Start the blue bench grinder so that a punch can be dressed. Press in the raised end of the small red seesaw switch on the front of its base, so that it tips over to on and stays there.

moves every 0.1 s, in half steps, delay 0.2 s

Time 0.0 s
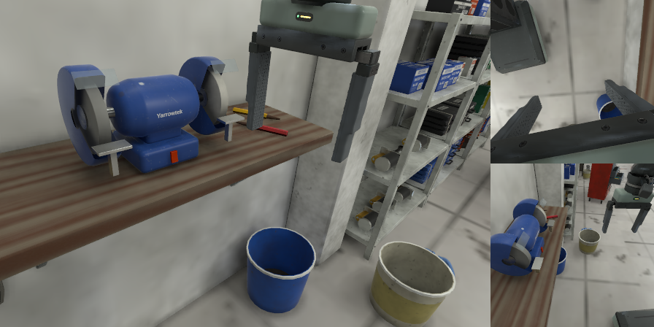C529 R520539335499600500421499561110e532472313

hold
R499500503500498500500
R491500512502492503500
R479500527507480508500
R466498544512466509500
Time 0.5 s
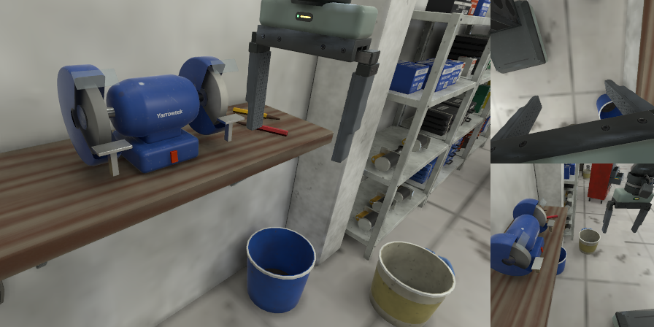C529 R520539336499600500420499560110e532472314

R452496561518454510500
R441492577523444512500
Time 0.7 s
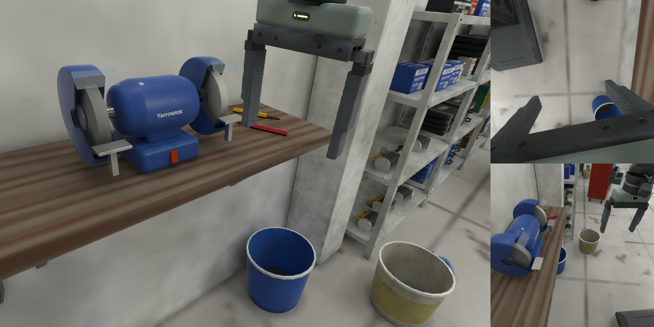C529 R517539339496600503415495553110e531472316

R433488587529436513500
R428482594533432513500
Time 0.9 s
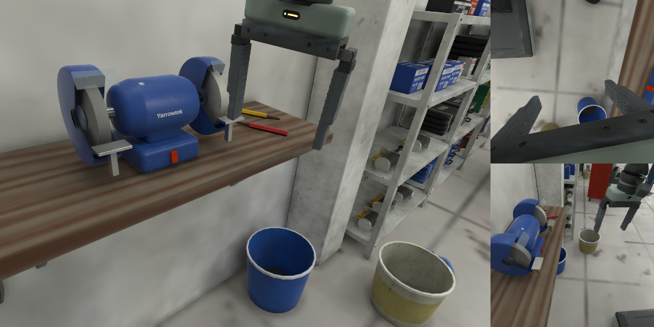C529 R511538346491599509407488535110e529472320

R426478598538430510500
R428472599543432505500
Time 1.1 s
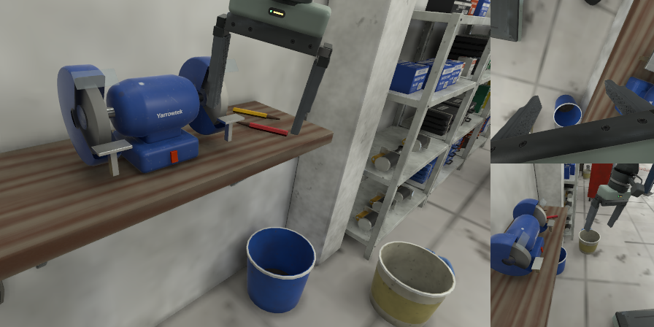C529 R504537356483597517402481510110e527472324

R431468595544436504500
R437468586542442500500
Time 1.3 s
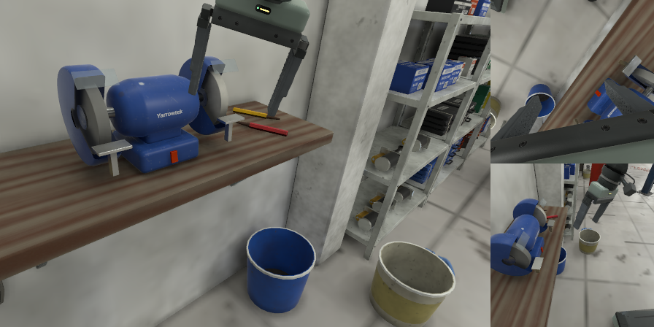C529 R496534367475594525404479482110e524472329

R447468576540452497500
R458470562536462497500
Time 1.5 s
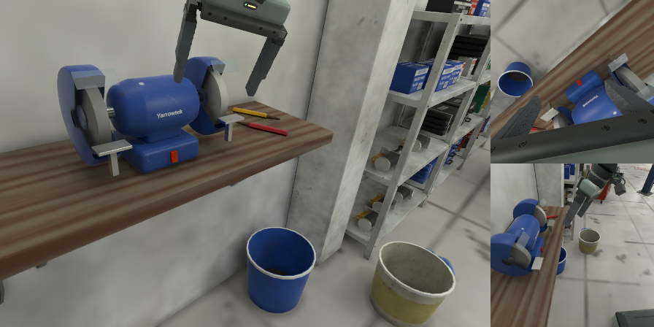C529 R489531376468589533411483457110e522472334

R468474544527472498500
R481482530518482499500
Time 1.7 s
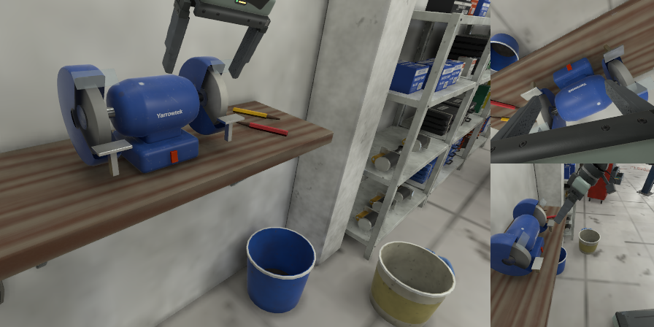C529 R483528384463584539420492441110e520472337

R490490515509492499500
hold
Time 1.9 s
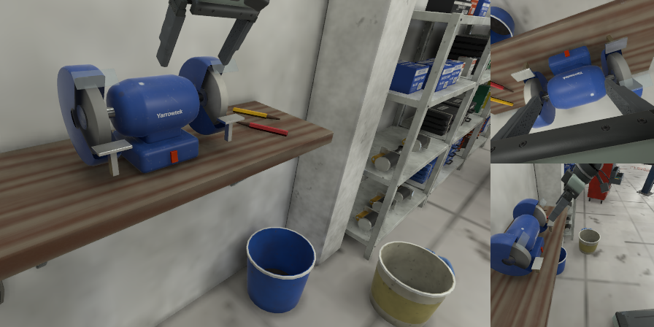C529 R480526389460581543426498433110e519472338

hold
R502498499500500500500
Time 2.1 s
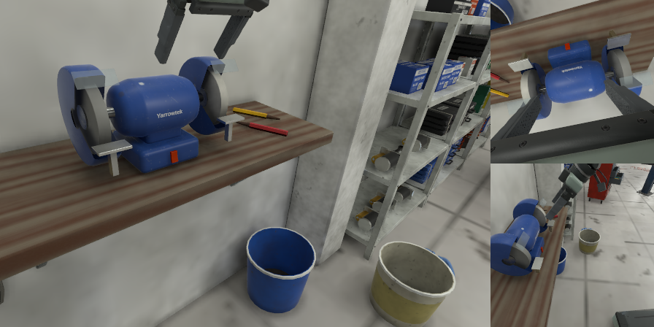C529 R480525390459580544427500432110e519472339

hold
R500502500
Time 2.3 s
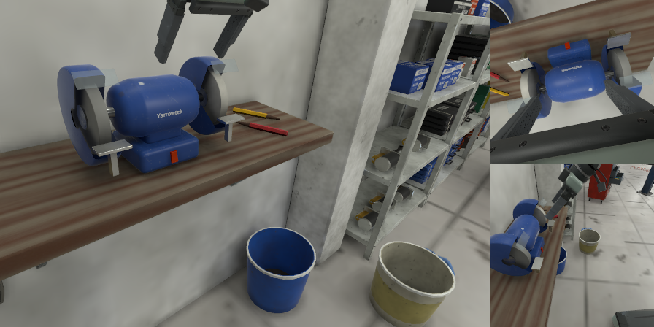C529 R480525390459580544427500432110e519472338

R500510500e500510500
R500522500e502522499
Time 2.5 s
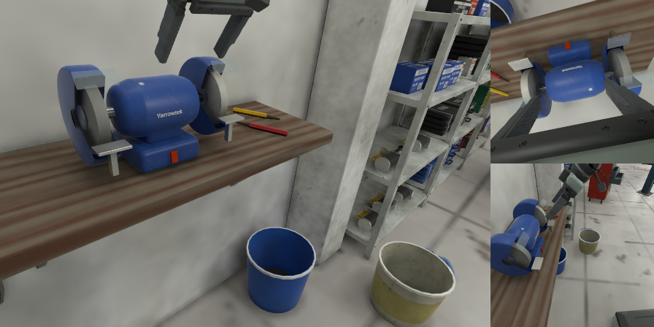C529 R480525390459580544427500432110e519472338

R500532500e502534499
R500540500e500538500
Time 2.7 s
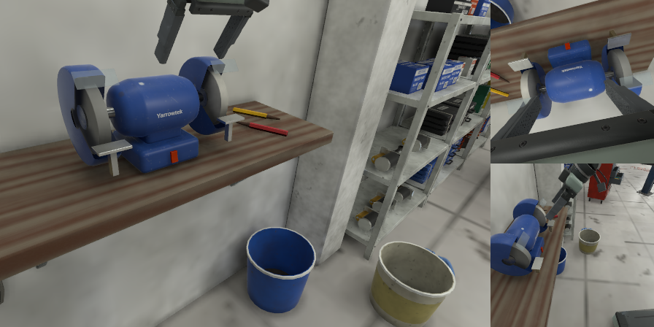C529 R480527390459580544427500432110e519474338

R500548500e497544502
R500558500e494546506
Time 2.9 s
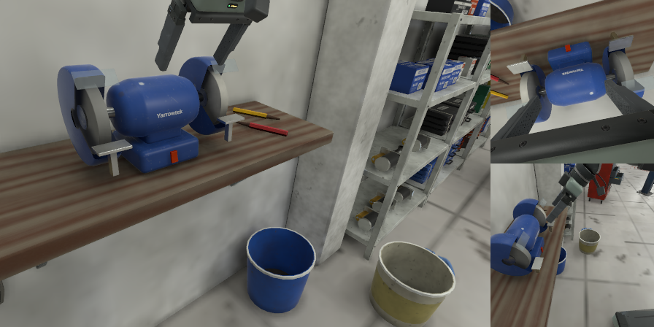C529 R480530390459580544427500432110e519478338

R500556500e496544505
R500552500e497544502
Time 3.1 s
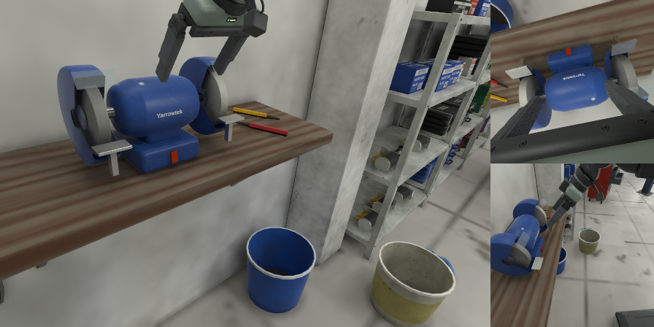C529 R480536390459580543427500432110e519483339

R500550500e500544500
R500552500e498544501
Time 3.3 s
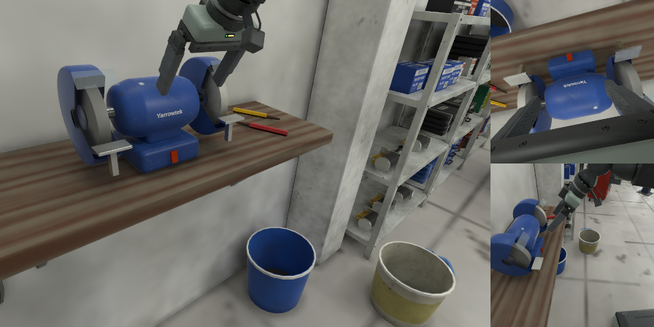C529 R480542390460581543427500432110e519488339

R500552500e498544501
R500552500e500544500
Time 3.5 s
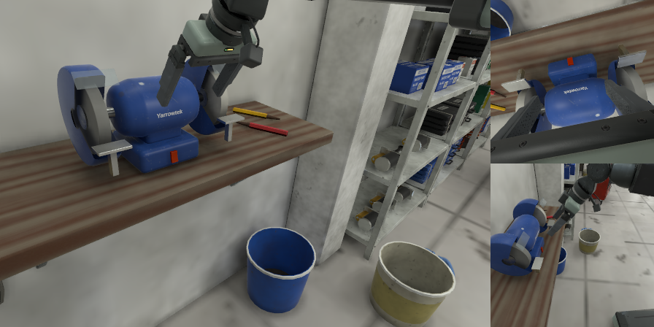C529 R480546390460581543427500432110e519493339

R500550500e500544500
R500550500e500544500
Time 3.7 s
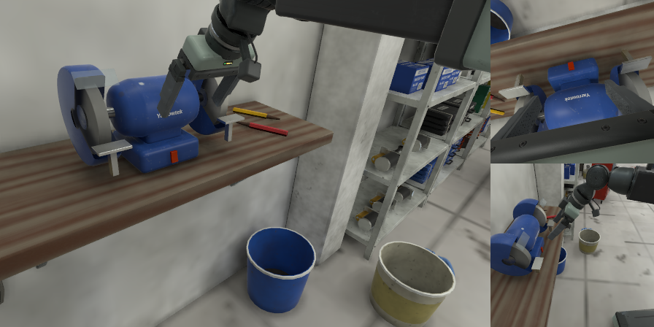C529 R480552390460581543427500432110e519498339

R500552500e500544500
R500550500e500544500
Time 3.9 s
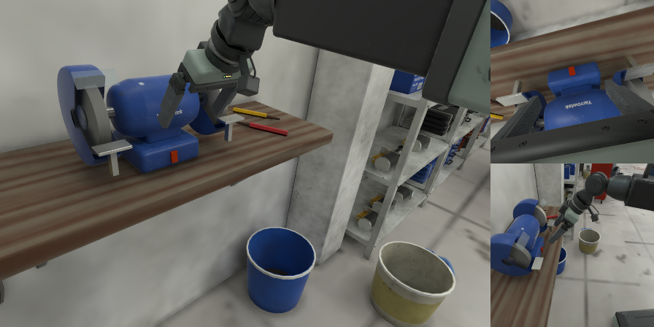C529 R480556390460581543427500432110e519503339

R500550500e500544500
R502550499e500544500
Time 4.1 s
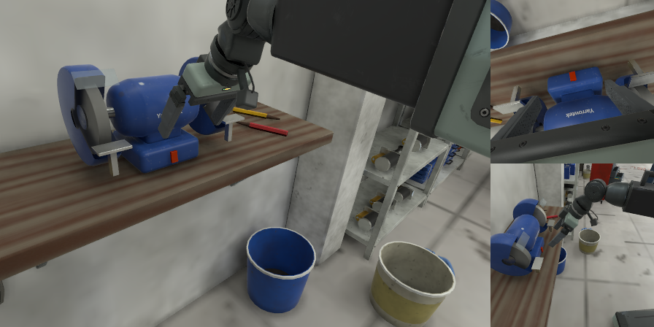C529 R480561390460581543427500432110e519508339

R502552499e500544500
R500552500e499544503
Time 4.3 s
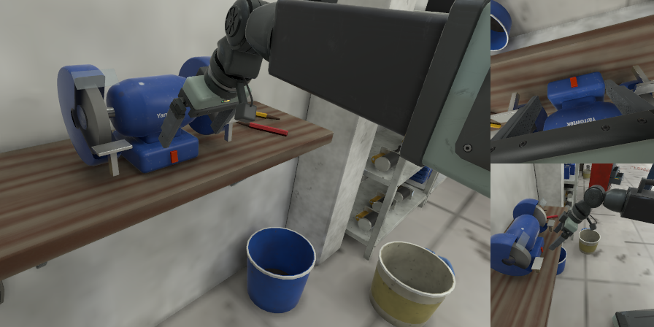C529 R480566390460581543427500432110e519513339

R500550500e498544501
R500546500e502544499
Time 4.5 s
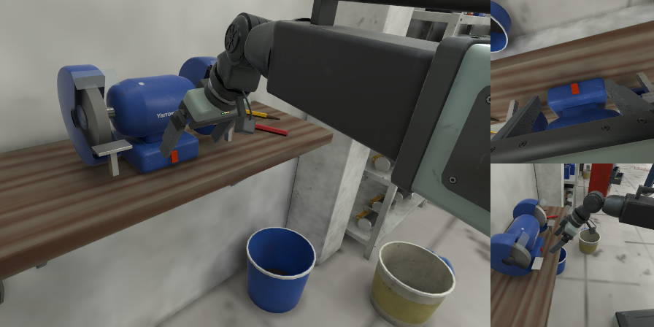C529 R480571389460581543427500432110e519518339

R500538500e504544495
R500528500e504534495
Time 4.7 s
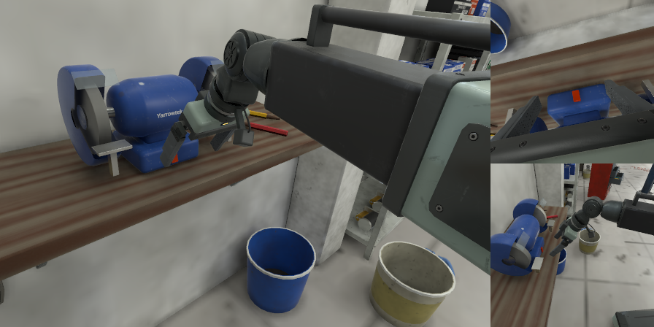C529 R480576389460581543427500432110e519523339

R500516500e502518499
hold
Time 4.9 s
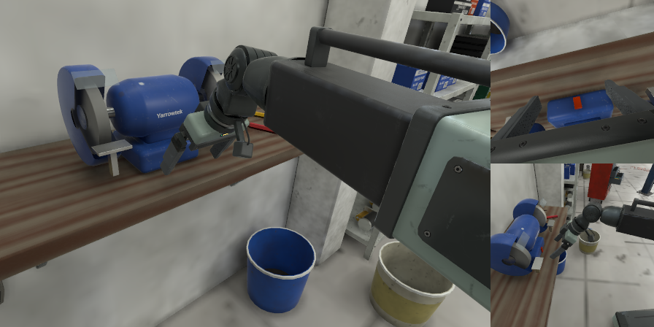C529 R480580390459580544427500432110e519527338

hold
hold
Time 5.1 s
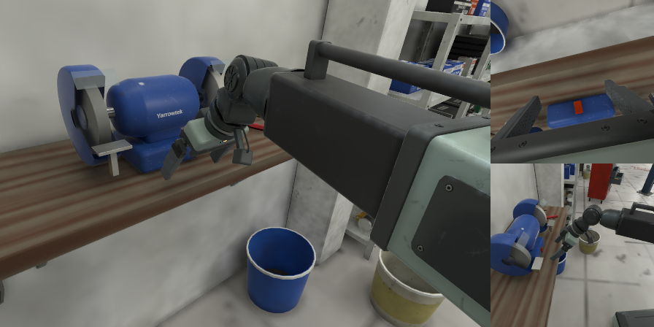C529 R480581390459580544427500432110e519528338

hold
R496504505499500498460
R490508511495500496460
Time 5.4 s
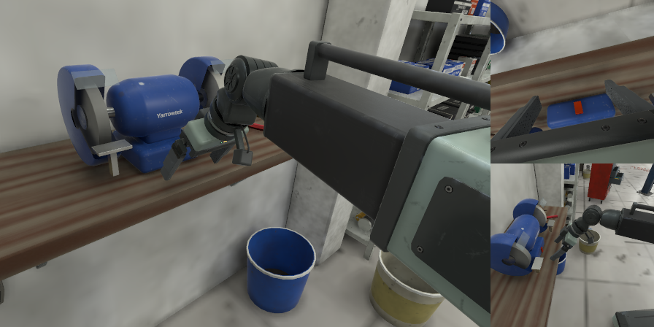C529 R480581390459580544427500432110e519528338

R485512514494500494460
R485512514494500494460
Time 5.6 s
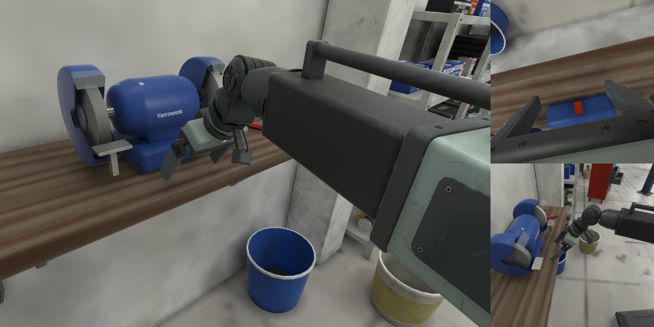C529 R479582391460581543427500432102e518528340

R485512514494500494460
R487510513494500494460
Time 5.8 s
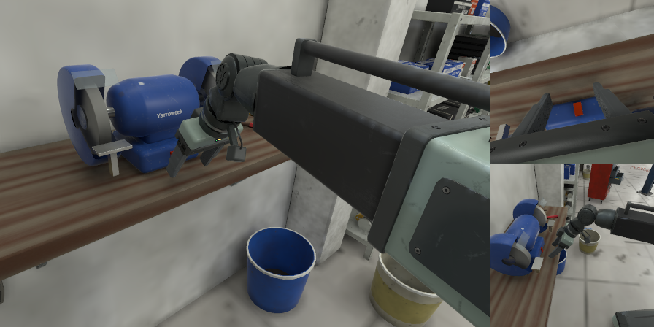C529 R477583392462583541427500432070e515528343

R488508512494500494460
R490506511495500496460
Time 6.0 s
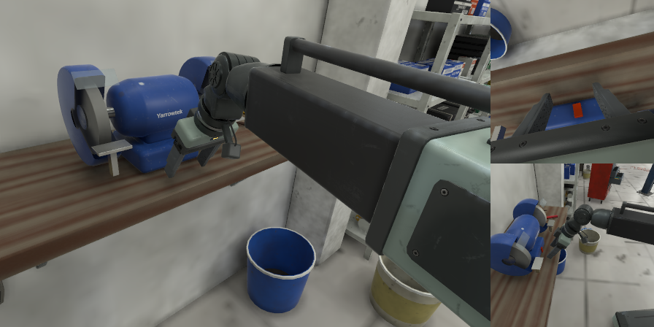C529 R475585394464585539427500432043e512528346

R490506511496500498470
R491504508496500498500
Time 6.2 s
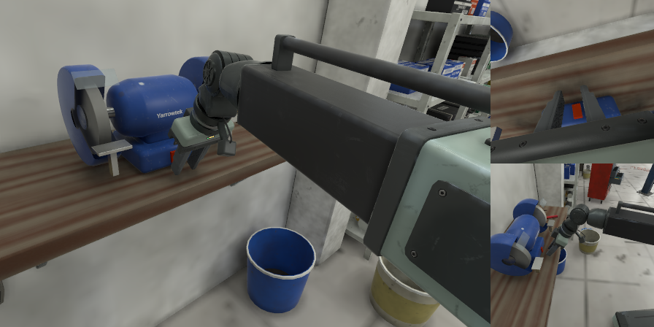C529 R474585395465586537427500432030e510528348

R492502507
R492500507
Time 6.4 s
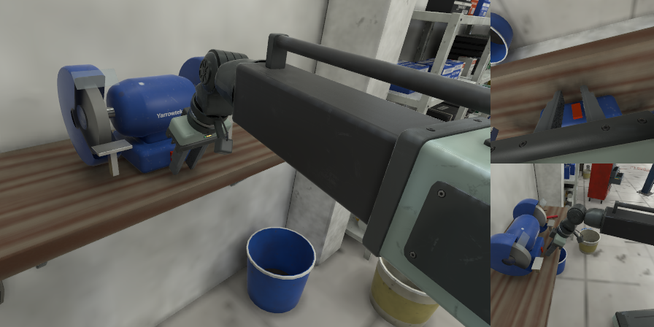C529 R473586396466587536427500432030e509528350

R495502508
R493502509
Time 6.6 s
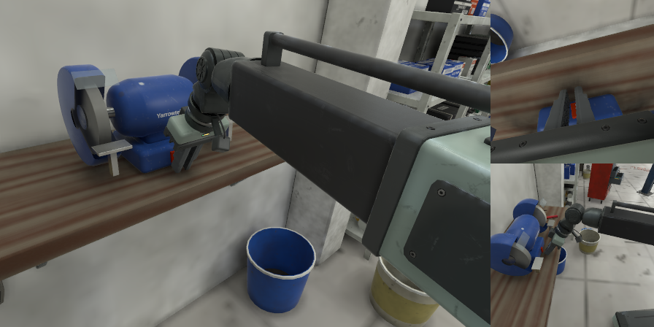C529 R472586396466587536427500432000e508527351

R488500512
R486498515
